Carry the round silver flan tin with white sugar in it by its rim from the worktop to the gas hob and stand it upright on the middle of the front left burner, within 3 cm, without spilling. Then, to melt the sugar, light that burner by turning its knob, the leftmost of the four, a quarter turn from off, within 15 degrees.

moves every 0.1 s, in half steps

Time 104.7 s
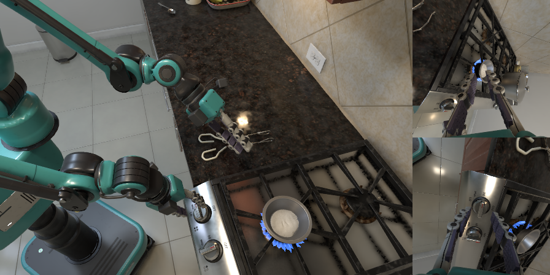C553 R483670320540591510588459526050e374553307 L518636347566565462556424467024e393535377

R455400489
R461414489
R471434491
R483460494
hold
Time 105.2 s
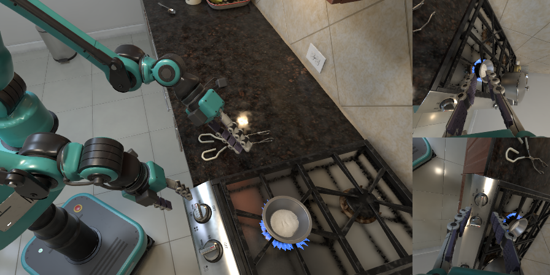C553 R476653318540591510588459526050e361542306 L518636347566565462556424467024e393535377

hold
hold
R496496500
R496496500
hold
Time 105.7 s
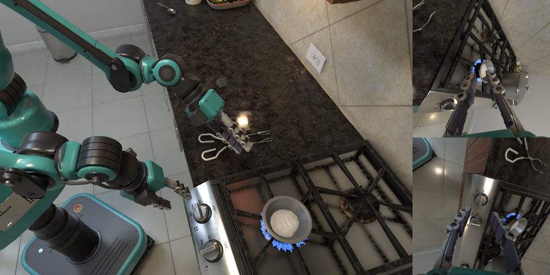C553 R476652318540591511588459526050e361542306 L518636347566565462556424467024e393535377

hold
hold
hold
hold
hold
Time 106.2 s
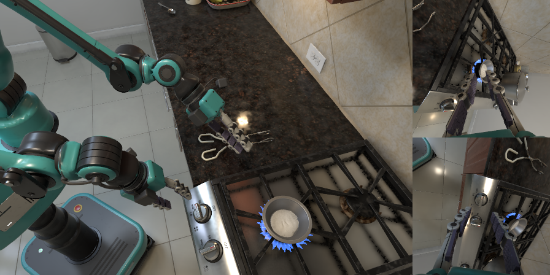C553 R476652318540591511588459526050e361542306 L518636347566565462556424467024e393535377

hold
hold
hold
hold
hold
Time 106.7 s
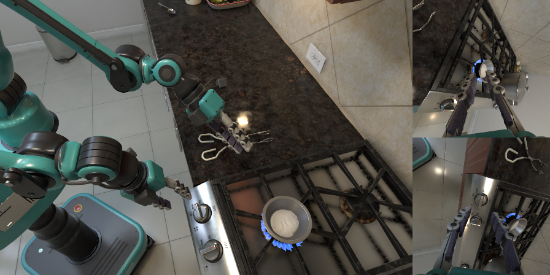C553 R476652318540591511588459526050e361542306 L518636347566565462556424467024e393535377

done
